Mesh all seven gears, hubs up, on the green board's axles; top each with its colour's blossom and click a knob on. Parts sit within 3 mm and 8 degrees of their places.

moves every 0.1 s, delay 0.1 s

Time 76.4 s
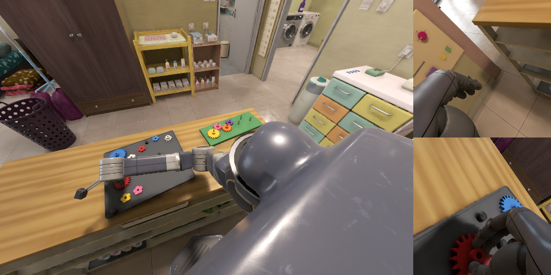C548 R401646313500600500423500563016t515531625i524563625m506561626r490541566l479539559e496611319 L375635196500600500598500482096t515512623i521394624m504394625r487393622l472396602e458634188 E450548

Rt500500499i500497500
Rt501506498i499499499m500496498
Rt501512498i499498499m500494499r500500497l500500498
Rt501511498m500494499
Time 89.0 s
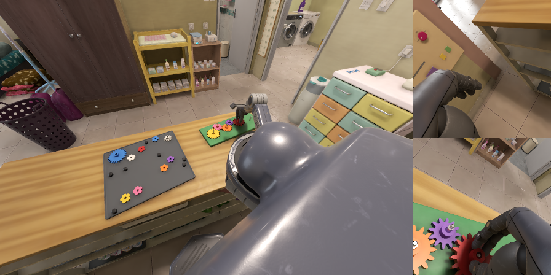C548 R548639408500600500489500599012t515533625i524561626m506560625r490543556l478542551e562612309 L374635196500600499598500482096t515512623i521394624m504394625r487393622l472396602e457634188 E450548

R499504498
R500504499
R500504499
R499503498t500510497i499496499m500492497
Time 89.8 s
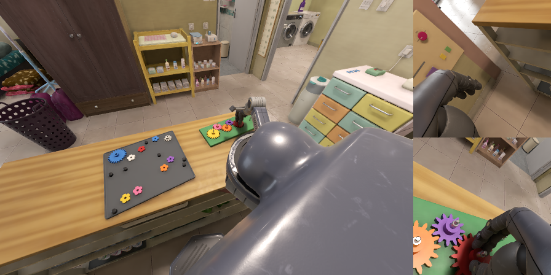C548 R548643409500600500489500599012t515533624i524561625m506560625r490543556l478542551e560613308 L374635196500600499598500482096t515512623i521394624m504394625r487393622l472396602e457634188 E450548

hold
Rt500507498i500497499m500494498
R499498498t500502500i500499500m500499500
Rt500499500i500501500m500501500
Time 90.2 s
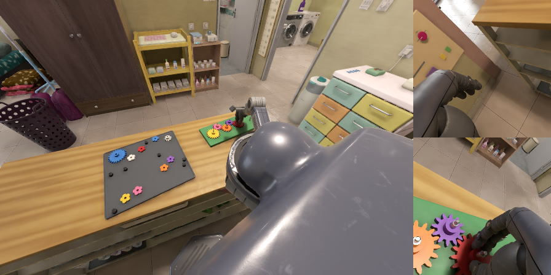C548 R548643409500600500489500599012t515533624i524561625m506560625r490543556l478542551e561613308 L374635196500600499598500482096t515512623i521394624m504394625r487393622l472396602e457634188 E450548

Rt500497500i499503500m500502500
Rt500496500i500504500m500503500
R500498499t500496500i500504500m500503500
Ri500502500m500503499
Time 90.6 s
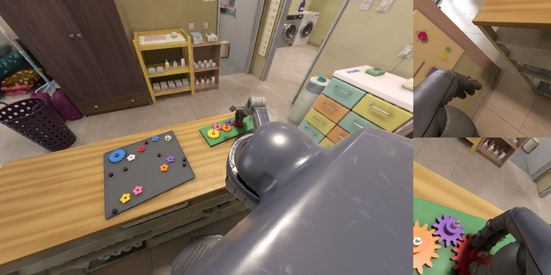C548 R548643408500600500489500599018t514530624i524564625m506563626r490543556l478542551e561613308 L374635196500600499598500482096t515512623i521394624m504394625r487393622l472396602e457634188 E450548

hold
Rr500500503l501498502
R501498499t501500500r500499504l501497503
R501498499r500498507l500499504
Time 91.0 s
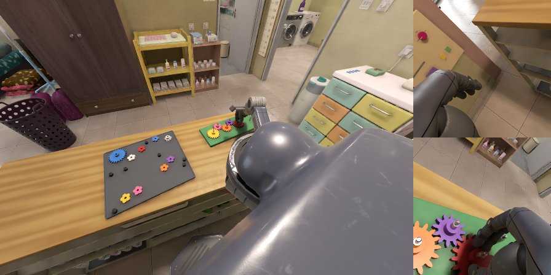C548 R548643409500600500489500599023t514528624i524566626m506566625r490543556l478541551e561613309 L374635196500600499598500482096t515512623i521394624m504394625r487393622l472396602e457634188 E450548

Rr500499504l500499503
Rr500501504l500500502
Rr500500502l500500502
Rt500499500i500502500m500502500r500500502l501500502
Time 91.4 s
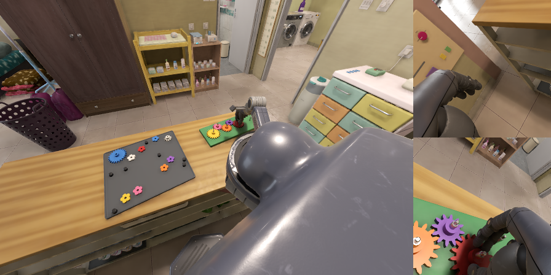C548 R549642409500600500489500599023t515528624i524566626m506566625r490541563l478539556e561613309 L374635196500600499598500482096t515512623i521394624m504394625r487393622l472396602e457634188 E450548

R500494499t500495500i500505500m500505500
R500488499i500505500r500500502l501500502
R498475498r500499501l500500502
R494463497r500499501e508487509
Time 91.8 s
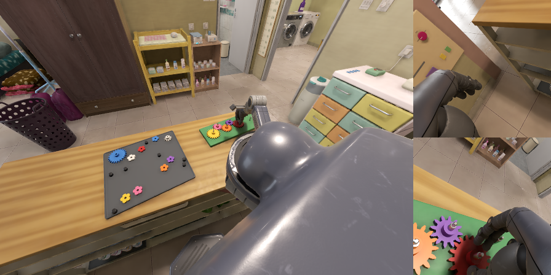C548 R549640409500600500489500599031t515524625i524570626m507570625r490541565l479539558e561612309 L374635196500600499598500482096t515512623i521394624m504394625r487393622l472396602e457634188 E450548

R480464493500498500500
R464476488500496500500
R452488486500494500500
R449495485499494500500
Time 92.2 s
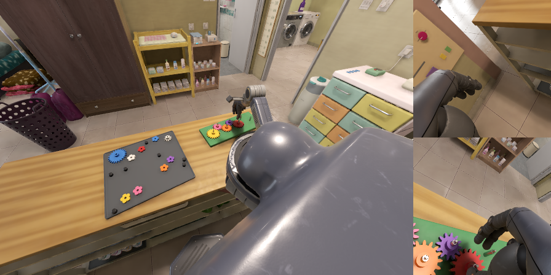C548 R540627406500600501486499599033t515523624i524571626m507571625r490540566l479539559e562609312 L374635196500600499598500482096t515512623i521394624m504394625r487393622l472396602e457634189 E450548

R448498485499494500500e489504505
R448499485500494500500e489503506
R448499484500494500500e487504507
R449499484500494500500e485503508
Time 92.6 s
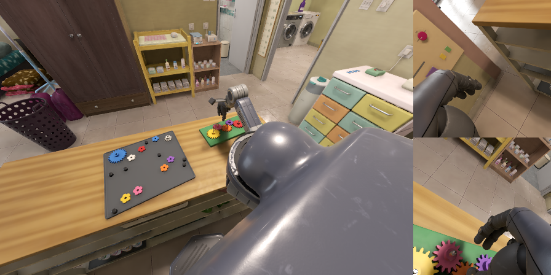C548 R517626400500600500477500597033t515523624i524571626m507571625r490540566l479539559e557611315 L374635196500600499598500482096t515512623i521394624m504394625r487393622l472396602e457634189 E450548

R448499485500494501500e484501510
R448499485500494501500e483499511
R448500485500494500500
R449499485500495500500
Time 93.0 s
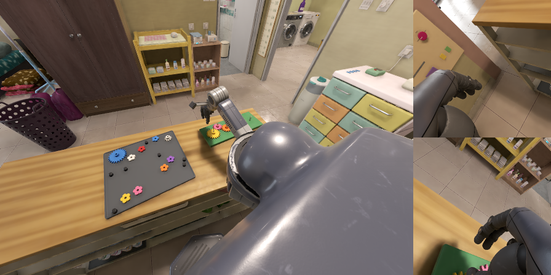C548 R494626394500600500468500595033t515523624i524571626m507571625r490540566l479539559e550612319 L374635196500600499598500482096t515512623i521394624m504394625r487393622l472396602e457634189 E450548

R449499485500495500500
R449499485500494500500
R448499485500494501500e477493515
R448499485500494501500e475491515
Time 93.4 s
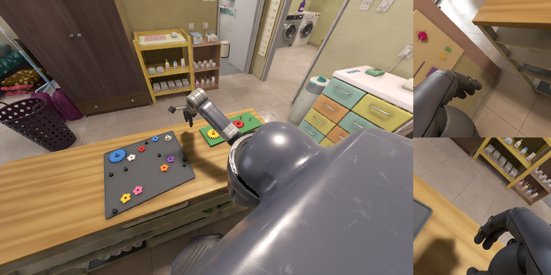C548 R471626387501600500460500592033t515523624i524571626m507571625r490540566l479539559e540610325 L374635196500600499598500482096t515512623i521394624m504394625r487393622l472396602e458634189 E450548

R449501485501494500500e473492513
R450506485500494500500e471494509
R461517488500495501500e478500502
R475530492e488508494
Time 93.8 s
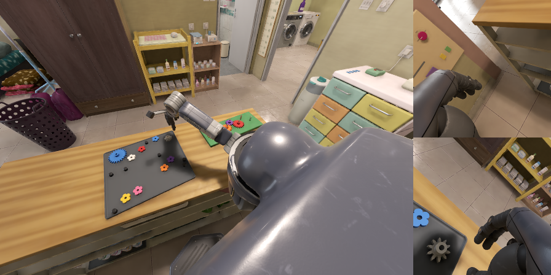C548 R449627381501600500452500588033t515523624i524571626m507571625r490540566l479539559e528607330 L375635196500600499598500482096t515512623i521394624m504394625r487393622l472396602e458634189 E450548

R489532496
R497523498
R500512499
hold
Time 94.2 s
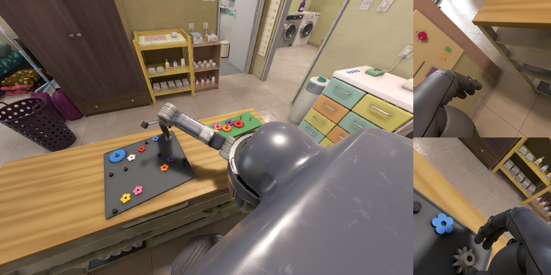C548 R442639379500600500450500587033t515523624i524571626m507571625r490540566l479539559e525610328 L375635195500600499598500482096t515512623i521394624m504394625r487393622l472396602e458634189 E450548

hold
hold
R501504500t500506500i500494500m500495500
R501509500
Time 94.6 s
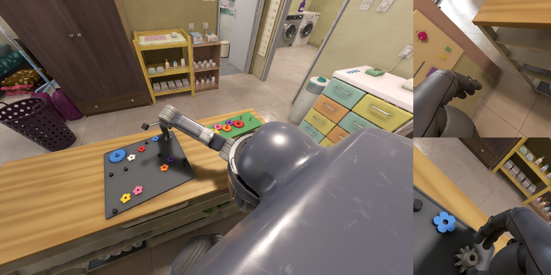C548 R442640379500600500450500587033t515523624i524571626m507571625r490540566l479539559e525611327 L375635196500600499598500482096t515512623i521394624m504394625r487393622l472396602e458634189 E450548

R501510500i500494500
R501509500t500505500i500494500m500495500
R501506500t500504500i500494500
Rt500504500i500494500m500495500
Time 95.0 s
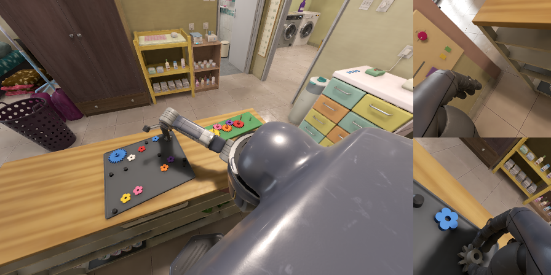C548 R442645380500600500450500587020t515529624i524564626m506565625r490540566l479539559e525612326 L375635196500600499598500482096t515512623i521394624m504394625r487393622l472396602e458634189 E450548

Rt500505500i500494500m500495500
Rt500500499i500499500m500495500
Rt500505498i499497498m500499499
Rt501510497i499496498m500498498r500500498l500500498
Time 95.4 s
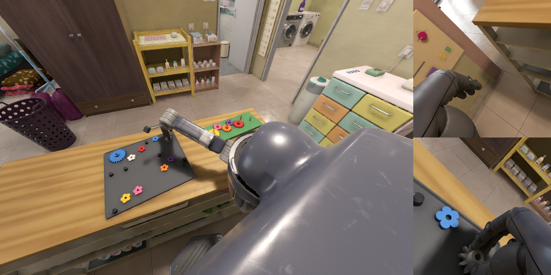C548 R442645380500600500450500587014t515531625i524559626m507561626r490540566l479539559e525612326 L375635196500600499598500482096t515512623i521394624m504394625r487393622l472396602e458634189 E450548

Rr500500497l501500497
hold
Rt501508498r500500497l501501497
Ri499495498m499496498r500500497
